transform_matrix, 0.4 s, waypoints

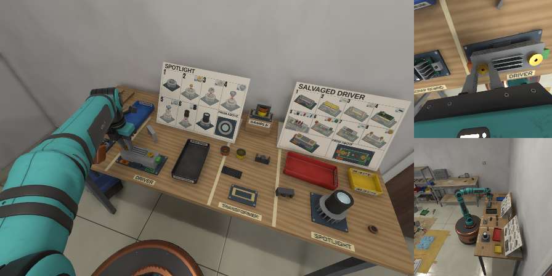R 375 371 76, 0 0 -100, 35 -94 0, 24. Base. Camera 158 -193 674, 56 40 -73, 60 -80 2
matrix: 0.936 0.352 0.004 0.375 0.352 -0.936 0.001 0.371 0.004 0.000 -1.000 0.076; gripper: 0.024
base: 0.000 0.000 0.000

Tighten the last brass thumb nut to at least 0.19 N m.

matrix: 0.811 -0.586 0.002 0.375 -0.586 -0.811 0.004 0.372 0.000 -0.004 -1.000 0.076; gripper: 0.000
